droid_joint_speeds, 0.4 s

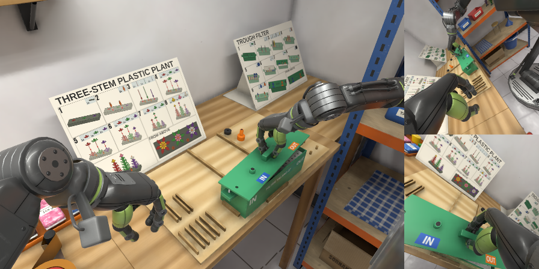R joints 62 63 -70 135 42 -84 73, 413 -217 133, 0 0 -100, 100 -6 0, 11, tips 11 31 124, 24 55 126, 6 58 125, -10 43 56, -22 42 51. L joints 86 64 -82 113 116 -68 -44, 388 183 201, -1 0 -100, -1 100 0, 20, tips 15 -30 124, 24 -64 126, 6 -65 126, -10 -40 66, -21 -39 60. Torso joints 459. Base. Camera 110 300 614, 59 -54 -60, -67 -74 0

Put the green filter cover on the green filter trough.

[0.01, -0.07, 0.00, -0.01, -0.02, -0.15, 0.12, 1.00, 0.000, 0.000, 0.000, 0.000, 0.000, 0.000, 0.000, 0.000, 0.000, 0.000, 0.000, 0.000, 0.000, 0.000, 0.000, 0.00, 0.00, 0.00, 0.00, 0.00, 0.00, 0.00, 0.80, 0.000, 0.000, 0.000, 0.000, 0.000, 0.000, 0.000, 0.000, 0.000, 0.000, 0.000, 0.000, 0.000, 0.000, 0.000, 0.000, 0.000, 0.000, 0.000]
